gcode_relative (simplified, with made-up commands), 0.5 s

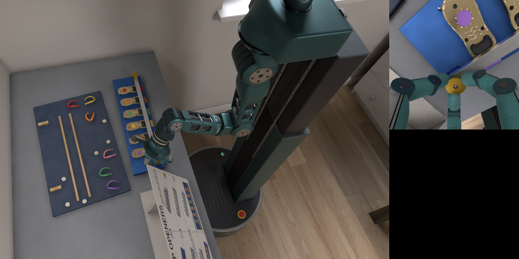R 358 25 59, 0 0 -100, -89 -45 0, 20, tips 0 -17 151, 17 10 152, -16 9 151. Base. Camera 419 488 1135, -19 -46 -87, -97 24 9

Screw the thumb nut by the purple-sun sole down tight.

G91 G1 X0.0 Y0.5 Z0.3 A-0.1 B-0.4 C-3.0 S4.8
M100 (thumb) 0.0 -2.4 2.2
M100 (index) 2.7 2.4 3.6
M100 (middle) -3.1 1.8 3.2
